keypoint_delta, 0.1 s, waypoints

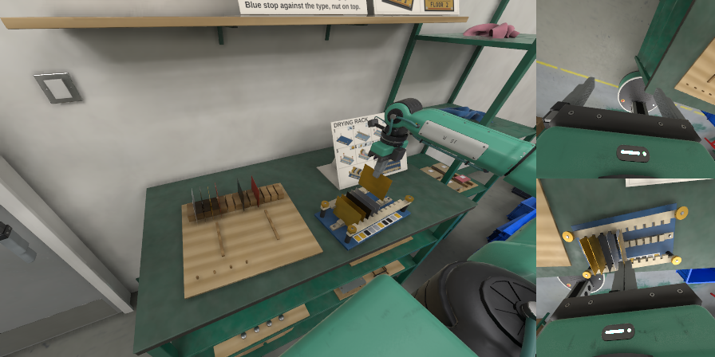R 370 419 558, -1 100 0, 88 0 47, 0. L -508 359 186, 0 100 0, 85 0 53, 110. Base. Head -32 38. Camera 623, 0 62 78, 100 0 0

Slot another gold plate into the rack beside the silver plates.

R511519500501501500502501498 L499501500501499500501499500 B500500500 E505500
